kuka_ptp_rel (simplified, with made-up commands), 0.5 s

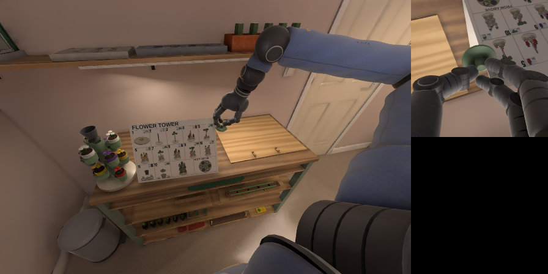R joints 127 72 -106 135 -78 5 91, 614 -359 269, 37 14 -92, 39 87 30, 1, tips 0 -13 176, 15 17 178, -15 5 176. Torso joints 601. Base. Head -25 39. Camera 132 -44 648, 70 -32 -63, -42 -91 0

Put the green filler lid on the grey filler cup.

PTP_REL {A1 2.92, A2 -14.82, A3 -2.76, A4 -1.38, A5 5.40, A6 0.61, A7 13.06}
GRIP(0.0)
SET_thumb({thumb_x 0.0, thumb_y -2.7, thumb_z 1.2})
SET_index({index_x 0.0, index_y 2.0, index_z 1.0})
SET_middle({middle_x 0.0, middle_y 1.4, middle_z 1.2})
